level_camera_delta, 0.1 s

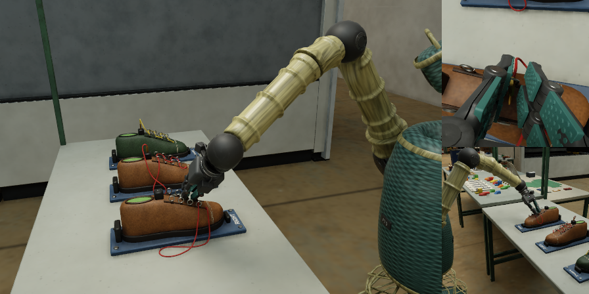R -94 483 949, -43 72 55, 90 35 26, 16. Camera 1426, 0 35 94, 100 1 0

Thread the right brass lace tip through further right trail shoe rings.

R500501500
